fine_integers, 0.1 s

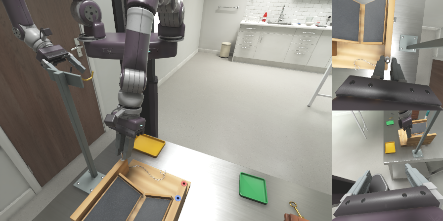R 286 -219 1118, 32 70 -64, 92 -39 3, 94. L 576 3 972, 29 -19 -94, -55 -84 0, 20. Base. Camera 950 106 1377, -83 6 -56, 6 100 1
28646,-21949,111756,-20724,-13923,-9981,9400,57554,319,97180,28735,-8582,5185,2005,0,0,0

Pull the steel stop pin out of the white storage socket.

28672,-21948,111745,-20719,-13931,-9993,9400,57613,297,96984,28729,-8577,5208,2005,19,0,0
